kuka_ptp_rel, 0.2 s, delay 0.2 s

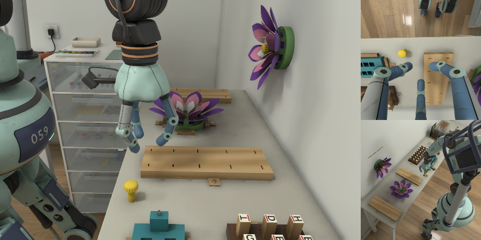R joints 15 21 126 6 25 -86, 362 -99 105, 2 1 -100, 40 92 1, 42, tips 0 -29 147, 25 15 147, -25 15 147. Torso joints 290. Base. Camera 481 -534 365, -10 89 -44, 99 13 3

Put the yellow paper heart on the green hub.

PTP_REL {A1 1.82, A2 2.09, A3 -0.31, A4 0.99, A5 -1.71, A6 -3.28}
GRIP(41.7)
